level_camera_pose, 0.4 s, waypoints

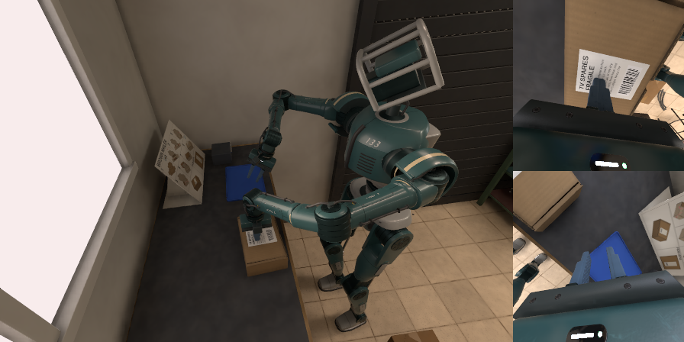R -61 750 868, -42 91 -5, -88 -39 28, 30. L -53 848 624, -1 100 -1, 98 2 18, 0. Base. Camera 944, -4 64 77, 100 6 0
R485687467458591495412461528030 L487712406499600499598502518000 B500500500

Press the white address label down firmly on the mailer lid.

R485688467 L487712406499600499598501518000
